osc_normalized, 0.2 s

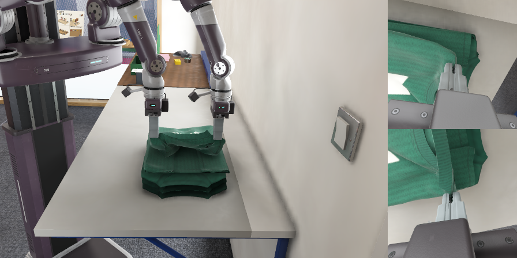R 362 125 174, 6 -6 -100, 66 -75 8, 4. L 519 260 174, 6 -7 -100, 66 -75 9, 3. Base. Camera 1054 -552 632, -56 72 -41, 77 63 5

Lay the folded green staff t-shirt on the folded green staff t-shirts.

[0.067, -0.069, -0.080, 0.067, 0.064, 0.001, 0.91, 0.064, -0.074, -0.079, 0.059, 0.051, 0.000, 0.94, 0.000, 0.000, 0.000]
